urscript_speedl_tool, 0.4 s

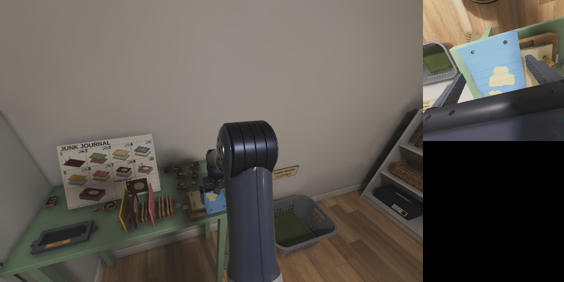R 20 618 515, 0 100 1, -95 0 -31, 110. Base. Camera 696, 0 53 85, 100 0 0

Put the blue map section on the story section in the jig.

speedl(in_tool([0.001, 0.002, 0.054, -0.01, 0.02, 0.00]), a=5)
rq_move(0)
set_base([0.000, 0.000, 0.000])
